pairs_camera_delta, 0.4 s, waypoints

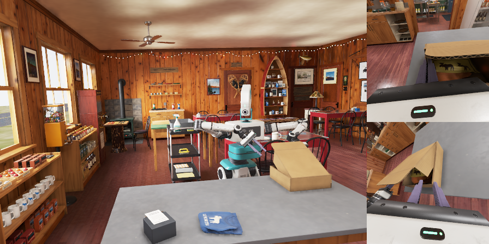R 591 227 1794, 64 66 -39, -72 70 0, 34. L 919 265 1758, 14 54 -83, -99 0 -16, 3. Base. Camera 672, -4 -99 -13

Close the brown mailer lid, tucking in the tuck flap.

R: position x=+6 y=-9 z=-4 rotation rx=+11.1 ry=-3.0 rz=-11.9 | L: position x=+0 y=+1 z=+0 rotation rx=+0.4 ry=-0.2 rz=+0.2 grip=+1 | base forward=+0 left=+0 turn_left=+0.0
